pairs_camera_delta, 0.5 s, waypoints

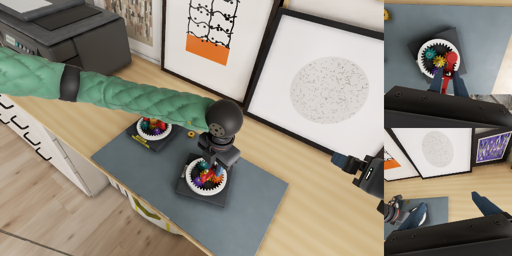R 312 78 387, 27 -4 96, 90 38 -23, 110. L 68 120 670, -2 68 73, 67 56 -49, 24. Camera 685, 3 -68 -73

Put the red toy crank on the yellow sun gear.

L: position x=-20 y=-4 z=+29 rotation rx=+0.5 ry=-21.0 rz=-22.2 grip=-8
